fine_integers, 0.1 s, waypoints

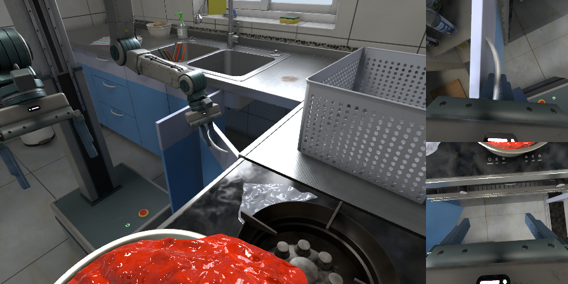R 550 -266 932, 43 -5 -90, 0 -100 5, 110. L 515 191 726, 36 -3 -93, -49 -86 -15, 11. Camera 1012 -362 1222, -55 62 -56, 76 64 -4
55007,-26562,93227,30135,145,6888,11000,51536,19097,72576,-29182,8074,-5548,1140

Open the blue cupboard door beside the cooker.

55022,-26553,93229,30135,126,6689,11000,50562,16088,72630,-30125,5528,-6755,22
